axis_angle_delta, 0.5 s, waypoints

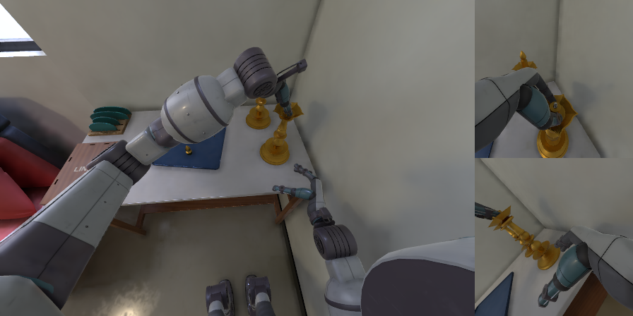R 438 -248 89, 74 57 -35, 58 -81 -8, 119, tips 21 -14 152, 30 130 154, 6 130 155. L 632 -256 279, -9 -53 -84, -98 18 0, 15, tips 23 -32 154, 23 -78 155, 9 -56 79. Camera 177 -10 650, 56 -8 -82, -13 -99 0

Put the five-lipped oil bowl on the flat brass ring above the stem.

right position: 0.0 0.0 0.0; thumb: 0.0 0.0 0.0; index: 0.0 0.0 0.0; middle: 0.0 0.0 0.0
left position: 0.1 1.2 1.8; gripper: 2.9; thumb: -0.1 1.0 0.0; index: -0.2 -1.4 0.0; middle: 0.0 0.1 0.7
